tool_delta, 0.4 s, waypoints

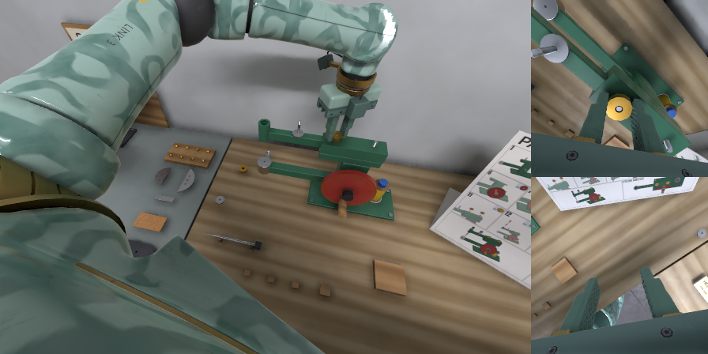R 492 279 29, 11 98 17, 81 1 -59, 49. L 166 363 411, 0 100 1, 96 0 30, 27. Base. Head 36 52. Camera 602, 0 79 61, 100 0 0

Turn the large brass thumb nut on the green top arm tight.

R499500500 L499499501500500605473 B500500500
